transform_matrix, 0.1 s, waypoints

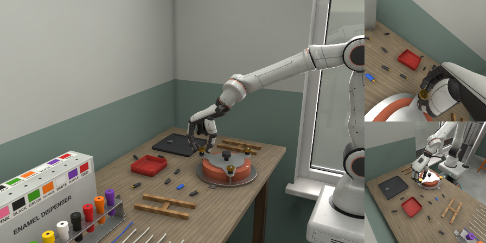R 633 66 90, -1 1 -100, 100 -5 -1, 31, tips 21 40 176, 34 93 178, 9 93 177, -14 57 94, -30 56 84. Base. Camera 47 1217 648, 48 -81 -33, -86 -50 -1
matrix: 0.048 0.999 -0.006 0.633 0.999 -0.048 0.008 0.066 0.007 -0.006 -1.000 0.090; gripper: 0.031; thumb: 0.021 0.040 0.176; index: 0.034 0.093 0.178; middle: 0.009 0.093 0.177; ring: -0.014 0.057 0.094; little: -0.030 0.056 0.084
base: 0.000 0.000 0.000

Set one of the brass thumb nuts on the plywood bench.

matrix: 0.048 0.999 -0.006 0.632 0.999 -0.048 0.008 0.066 0.008 -0.007 -1.000 0.090; gripper: 0.022; thumb: 0.021 0.046 0.176; index: 0.034 0.087 0.178; middle: 0.009 0.087 0.178; ring: -0.014 0.056 0.093; little: -0.030 0.055 0.084
